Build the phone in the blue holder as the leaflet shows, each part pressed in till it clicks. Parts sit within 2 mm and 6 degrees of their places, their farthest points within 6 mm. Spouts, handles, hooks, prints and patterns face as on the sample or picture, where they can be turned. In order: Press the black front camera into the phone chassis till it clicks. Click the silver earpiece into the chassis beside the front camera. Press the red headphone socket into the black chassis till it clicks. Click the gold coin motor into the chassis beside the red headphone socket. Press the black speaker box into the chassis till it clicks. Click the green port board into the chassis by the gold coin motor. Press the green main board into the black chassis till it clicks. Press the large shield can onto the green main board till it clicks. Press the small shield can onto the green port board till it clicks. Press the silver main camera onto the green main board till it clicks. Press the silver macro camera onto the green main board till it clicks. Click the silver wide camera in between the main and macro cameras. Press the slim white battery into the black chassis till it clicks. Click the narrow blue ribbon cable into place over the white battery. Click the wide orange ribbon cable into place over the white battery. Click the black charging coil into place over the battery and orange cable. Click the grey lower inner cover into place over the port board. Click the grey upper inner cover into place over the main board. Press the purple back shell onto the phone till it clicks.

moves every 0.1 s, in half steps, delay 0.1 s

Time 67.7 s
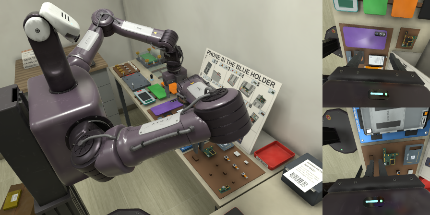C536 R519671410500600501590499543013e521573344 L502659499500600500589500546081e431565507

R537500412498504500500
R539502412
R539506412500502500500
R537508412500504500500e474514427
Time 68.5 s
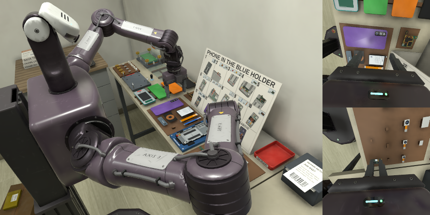C536 R534673375500600501592500540013e512580308 L502659499500600500589500546081e431565507

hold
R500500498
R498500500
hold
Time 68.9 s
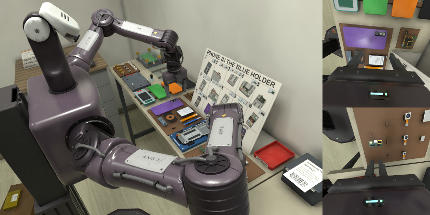C536 R535673374500600500592500540013e511580308 L502659499500600500589500546081e431565507

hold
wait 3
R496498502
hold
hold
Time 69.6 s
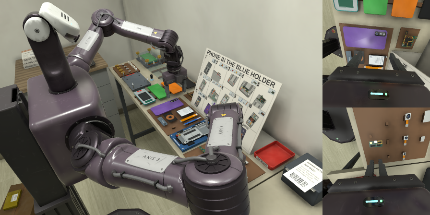C536 R535673374500600500592500540013e512580308 L502659499500600500589500546081e431565507

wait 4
R495498510500502500500
R491498523
R486498535
R481498543
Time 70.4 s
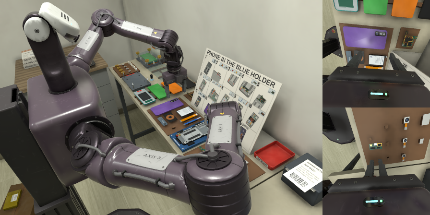C536 R534673377500600500592500539013e513579310 L502659499500600500589500546081e431565507

R482500539
R486502529e514492535
R491502517e507490524
R496500506e505498512
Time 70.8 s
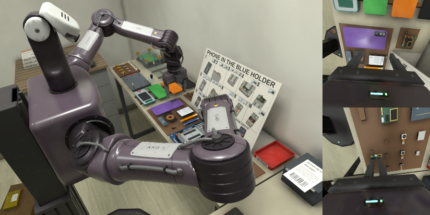C536 R531673385500600500592500539013e516578317 L502659499500600500589500546081e431565507

Re502502506
hold
hold
hold
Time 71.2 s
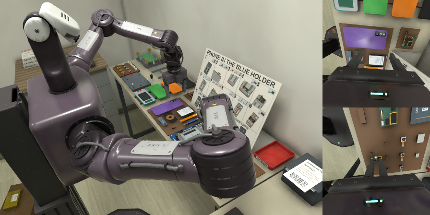C536 R531673386500600500592500539013e516577318 L502659499500600500589500546081e431565507

hold
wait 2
R496512498
R496522498
R498522498
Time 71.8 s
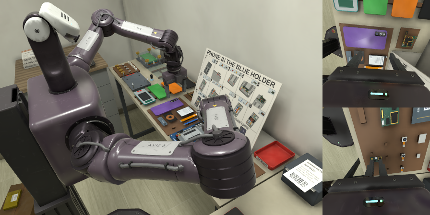C536 R530675385500600500592500539013e516578318 L502659499500600500589500546081e431565507

R498516500
R498510500
R498504500
R498502500
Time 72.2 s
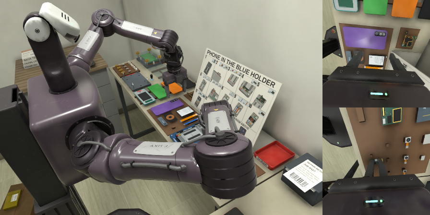C536 R531679386500600500592500539013e517579319 L502659499500600500589500546081e431565507

hold
R498500500500500500494
hold
hold
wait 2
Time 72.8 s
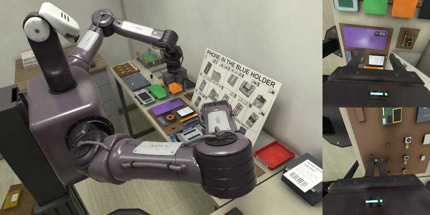C536 R530679386500600500592500539009e517580319 L502659499500600500589500546081e431565507

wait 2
R500500498500500498497
hold
R498500500500500500500
hold
R498498500
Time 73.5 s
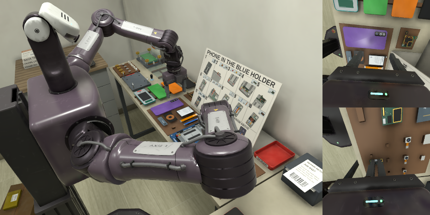C536 R530679386500600500592500539008e517580319 L502659499500600500589500546081e431565507

R498482500
R496468502500498500500
R489472515500486500500
R478482531500468500500
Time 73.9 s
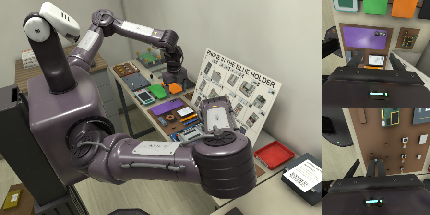C536 R530675386500600500591500541008e517578318 L502659499499600500589500546081e431565507

R469486554500450500500e513476557
R462486570500438500500
R456488575500432500500
R456490575500430500500
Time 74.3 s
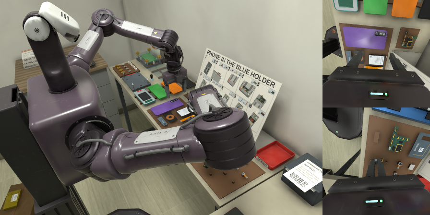C536 R522672401500600500563500578008e520573333 L502659499499600500589501546081e431565507

R456492575500430500500
R456496573500430500500e499482586
R456500573500430500500e493482587
R456500575500430500500e489488585
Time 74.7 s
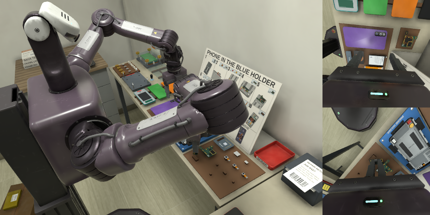C536 R514671415500600499520501598008e520570346 L502659499500600500589500546081e431565507

R456504575502430500500e487494581
R458506571502434500500
R467506556500446500500
R476506539500460500500
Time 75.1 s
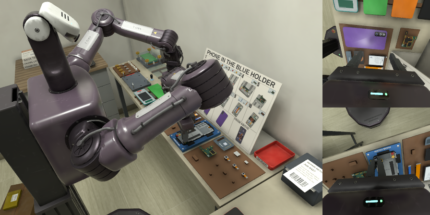C536 R505672432500600500469500595008e517568365 L501659499500600500589500546081e431565507

R485504523502476500500
R492502508502490500500
hold
R500498498
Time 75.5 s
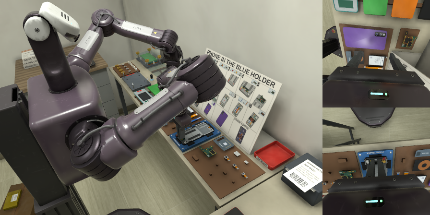C536 R502673437500600500454500589008e515568372 L501659499500600500589500546081e431565507

R500498498500500500500
hold
hold
hold
hold
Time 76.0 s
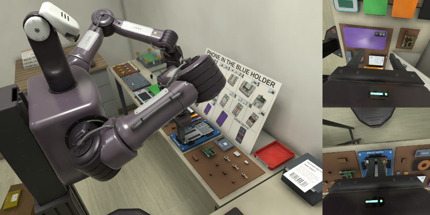C536 R502673437500600500454500589008e515568372 L501659499500600500589500546081e431565507

R500498496
R500498494
hold
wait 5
R500504498
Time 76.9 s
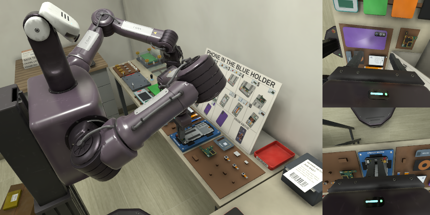C536 R502673436500600500454500589008e515568371 L501659499500600500589500546081e431565507

R502510498
R500512498
R498510498
R498506498
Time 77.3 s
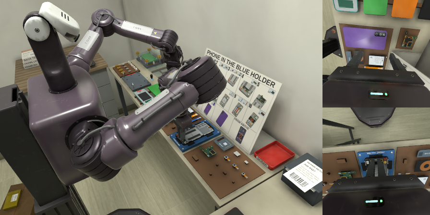C536 R503675436500600500454500589008e515569372 L501659499500600500589500546081e431565507

R500504498
R500508498
R500516498
R500522498
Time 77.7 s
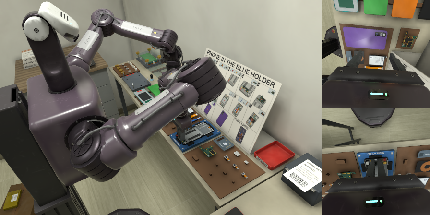C536 R503676436500600500455500589008e515570372 L501659499500600500589500546081e431565507

R500528498
R500528498
hold
hold
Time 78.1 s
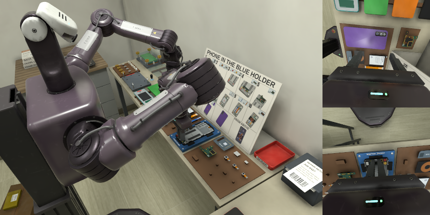C536 R503676436500600500455500589008e515570373 L501659499500600500589500545081e431565507

hold
R500514498
R500504498502500500504
R500502498
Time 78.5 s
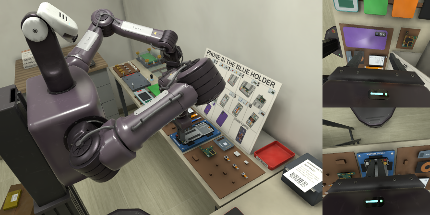C536 R503676436500600499454500589008e515570373 L501659499500600500589500546081e431565507

R500500498
hold
R500502496500500498500
hold
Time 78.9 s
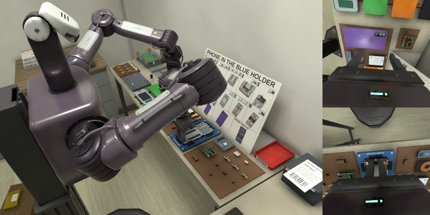C536 R503676437500600500455500589012e516570372 L501659500500600500589500546081e431565507

R500500498
R500490498
R500482496502502500535
R505482490502514500500e499490488
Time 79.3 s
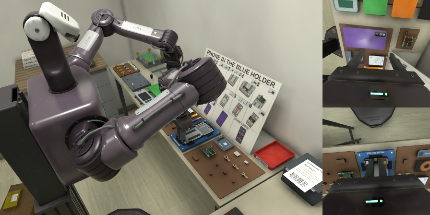C536 R503674437500600500455500589012e515569372 L501659500500600500589500546081e431565507

R515490483500530500500
R527492476500548500500
R534492470500560500500
R538494468500566500500
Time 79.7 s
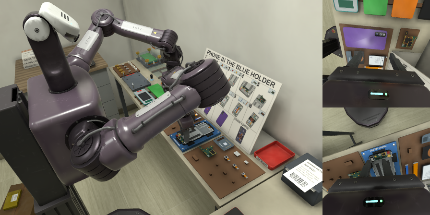C536 R508672432500600500487500599047e517569365 L501659500500600500589500546081e431565507

R538496468500566500500
R536496468500566500500e510508467
R536498468500566500500
R538500468500566500500
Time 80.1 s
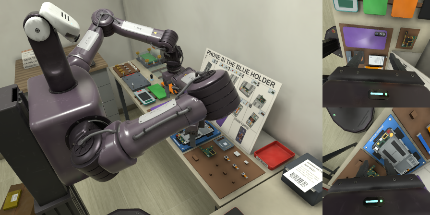C536 R517671425500600500538500593047e520572357 L501659499500600500589500546081e431565507

R538502468500566500500
R536506468500566500500
R536506470500564498500
R529506474500552498500
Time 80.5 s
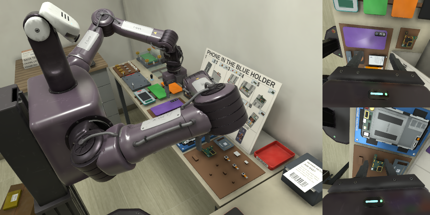C536 R525672419500600500574500567047e522575351 L502659499500600500589500546081e431565507

R519504481500538500500e503508486
R511502489500522500500e500500498
R504500496500510500500
R500500498500504500500
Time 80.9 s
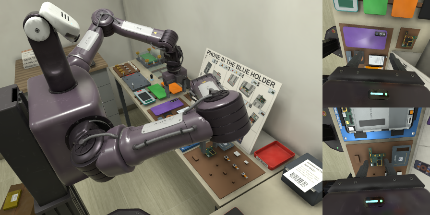C536 R529673416500600500588500547047e523577347 L502659499500600500589500546081e431565507

hold
hold
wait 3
R496498500
hold
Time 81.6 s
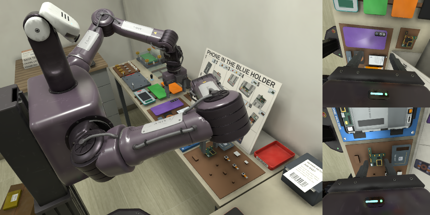C536 R529673416500600500589500546047e523577347 L502659499500600500589500546081e431565507

hold
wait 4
R500508496
R500516496
R498516496
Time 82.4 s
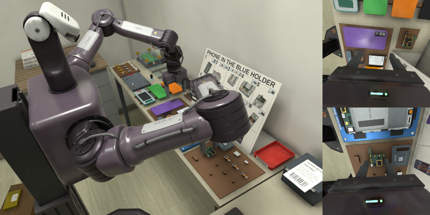C536 R529674416500600500589500546047e523577347 L501659499500600500589500546081e431565507

R498512498
R498508498
R498504500
hold
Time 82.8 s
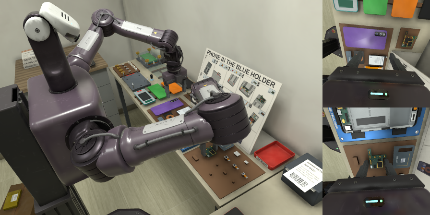C536 R529677416500600500589500546047e523579348 L502659499500600500589500546081e431565507

hold
R498498498502502500488
hold
R498500498500500498500
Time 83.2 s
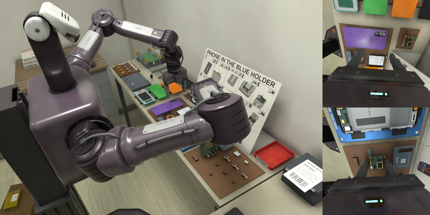C536 R529677416500600500589500545047e523579347 L501659499500600500589500546081e431565507

hold
hold
hold
R500500498500500500494
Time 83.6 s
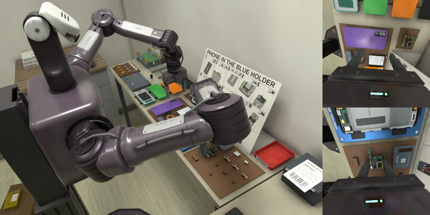C536 R529677416500600500589500545040e523579347 L501659499500600500589500546081e431565507

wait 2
R498500498500500500500
R498498498
R498488498
R498476502
R499476518
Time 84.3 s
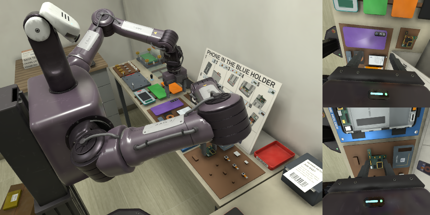C536 R529675416500600500589500545040e523578347 L502659499499600500589501546081e431565507

R498482538
R498484562
R499486582
R499492588
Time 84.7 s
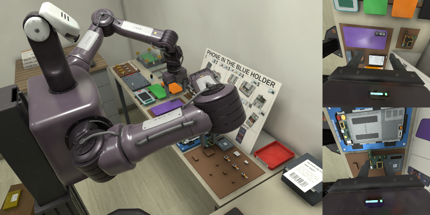C536 R529672427500600500589500545040e522577355 L502659499500600500589500546081e431565507

R497498586e479504589
R498504568
R499506548
R500504526
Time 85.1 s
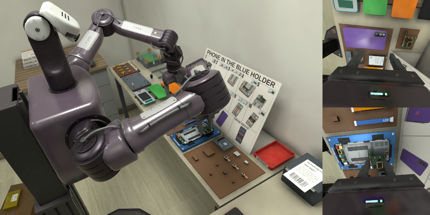C536 R529672444500600500589500545040e519578373 L501659500500600500589500546081e431565507

R501500510
R500500502
hold
hold
hold
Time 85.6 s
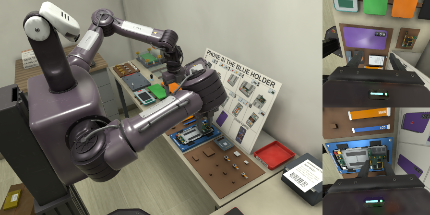C536 R529673447500600500589500545040e517579377 L501659499500600500589500546081e431565507

R498498496
hold
hold
hold
hold
hold
hold
R500498496
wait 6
R500506496496500498500
R500510496494500496500
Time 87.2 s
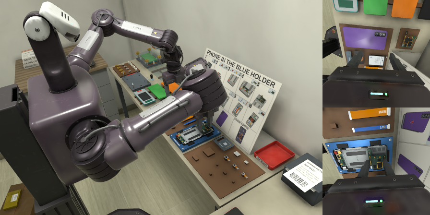C536 R529673447500600500589500545040e517579377 L501659499500600500589500546081e431565507

R500510496
R500508496
R500506496
R498502498
